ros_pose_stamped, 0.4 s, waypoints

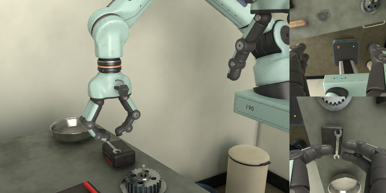R 676 -212 78, 0 1 -100, 100 -1 0, 20, tips 0 -22 159, 15 21 160, -15 20 160. L 504 128 281, 0 0 -100, 0 -100 0, 152, tips 0 92 177, 15 -91 178, -15 -91 178. Camera 942 446 387, -47 -84 -27, -87 49 0
right_pose: {position: {x: 0.6755, y: -0.2123, z: 0.0784}, orientation: {x: -0.709, y: -0.705, z: -0.003, w: 0.001}}
right_gripper: {position: 0.0201}
right_thumb: {thumb_x: 0.0000, thumb_y: -0.0221, thumb_z: 0.1585}
right_index: {index_x: 0.0152, index_y: 0.0206, index_z: 0.1600}
right_middle: {middle_x: -0.0152, middle_y: 0.0203, middle_z: 0.1601}
left_pose: {position: {x: 0.5037, y: 0.1279, z: 0.2807}, orientation: {x: -1.000, y: 0.000, z: 0.000, w: 0.000}}
left_gripper: {position: 0.1523}
left_thumb: {thumb_x: 0.0000, thumb_y: 0.0920, thumb_z: 0.1766}
left_index: {index_x: 0.0152, index_y: -0.0906, index_z: 0.1780}
left_middle: {middle_x: -0.0152, middle_y: -0.0906, middle_z: 0.1780}

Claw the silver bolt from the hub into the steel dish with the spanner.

right_pose: {position: {x: 0.6749, y: -0.2117, z: 0.0707}, orientation: {x: -0.709, y: -0.705, z: -0.003, w: 0.001}}
right_gripper: {position: 0.0158}
right_thumb: {thumb_x: 0.0000, thumb_y: -0.0193, thumb_z: 0.1585}
right_index: {index_x: 0.0152, index_y: 0.0182, index_z: 0.1597}
right_middle: {middle_x: -0.0152, middle_y: 0.0179, middle_z: 0.1599}
left_pose: {position: {x: 0.5037, y: 0.1278, z: 0.2807}, orientation: {x: -1.000, y: 0.000, z: 0.000, w: 0.000}}
